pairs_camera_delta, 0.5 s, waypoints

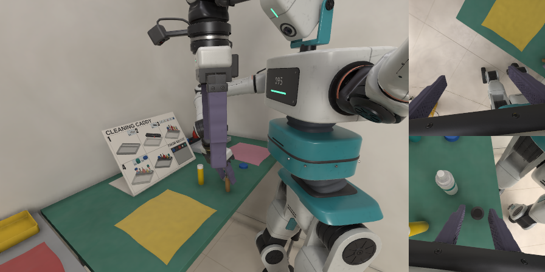R 95 171 795, 36 77 53, 63 22 -75, 48. L 17 16 376, 5 95 32, -8 -31 95, 128. Base. Camera 480, -5 -95 -32

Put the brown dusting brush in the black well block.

R: position x=+0 y=+9 z=+4 rotation rx=-0.2 ry=-0.1 rz=+0.3 grip=-40 | L: position x=+0 y=+0 z=+0 | base forward=+0 left=+0 turn_left=+0.0
